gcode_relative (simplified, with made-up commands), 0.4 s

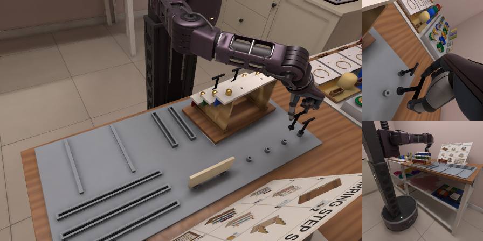R 627 -4 941, 24 1 -97, 1 100 2, 31, tips 13 8 104, 12 68 105, 5 37 55, -8 34 49, -18 34 44. Base. Camera 865 -581 1399, -57 40 -72, 51 86 8

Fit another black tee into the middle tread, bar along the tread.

G91 G1 X-44.1 Y-25.7 Z76.1 A0.0 B-0.2 C1.6 S16.9
M100 (middle) 0.0 0.5 -1.5
M100 (ring) 0.1 0.8 -1.5
